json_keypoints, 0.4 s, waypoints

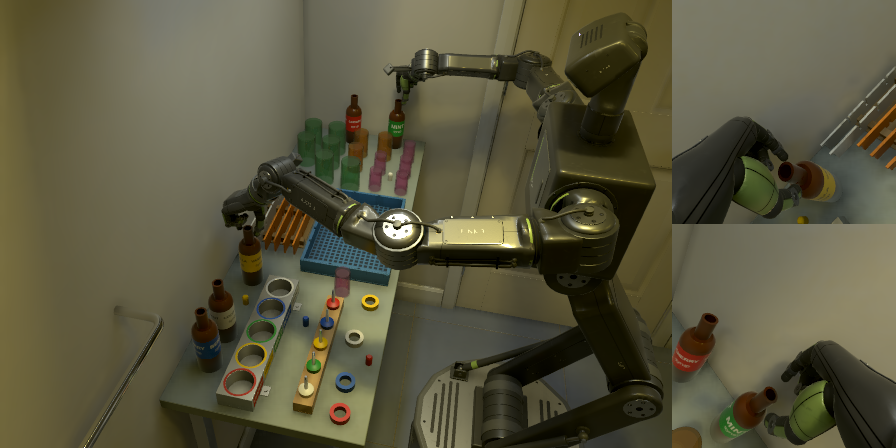R 462 -627 192, 8 -19 -98, 41 -89 21, 27, tips 15 18 124, 15 76 125, 6 44 75, -10 40 66, -22 39 60. L 720 92 167, -1 0 -100, -97 24 1, 19, tips 15 -23 124, 15 -71 125, 6 -44 74, -10 -41 66, -21 -39 59. Base. Camera 305 1026 1021, 16 -75 -64, -97 -23 2
{"right": {"points": [452.7, -603.5, 309.7, 452.6, -605.8, 187.4, 471.8, -647.7, 197.2], "thumb": [14.8, 17.6, 124.5], "index": [14.7, 76.1, 125.1], "middle": [6.4, 43.5, 74.5], "ring": [-9.7, 40.2, 66.3], "little": [-21.6, 39.3, 59.7]}, "left": {"points": [721.2, 92.1, 287.3, 700.8, 96.4, 167.5, 738.9, 87.1, 167.1], "thumb": [15.1, -22.9, 124.1], "index": [15.1, -70.5, 125.2], "middle": [6.3, -43.6, 74.1], "ring": [-9.7, -40.7, 66.1], "little": [-21.2, -39.1, 59.1]}, "base": [0.0, 0.0, 0.000]}

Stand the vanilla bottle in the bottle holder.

{"right": {"points": [452.6, -603.6, 309.7, 452.6, -606.0, 187.4, 471.6, -647.5, 197.2], "thumb": [15.2, 17.6, 124.9], "index": [14.6, 76.2, 125.1], "middle": [6.5, 43.5, 74.9], "ring": [-9.7, 40.4, 66.3], "little": [-21.0, 39.8, 59.6]}, "left": {"points": [720.8, 91.5, 275.8, 704.5, 95.0, 155.9, 734.7, 87.6, 155.7], "thumb": [15.1, -28.2, 124.1], "index": [15.2, -64.3, 125.2], "middle": [6.2, -43.6, 73.6], "ring": [-9.7, -40.8, 66.3], "little": [-21.1, -39.0, 59.0]}}
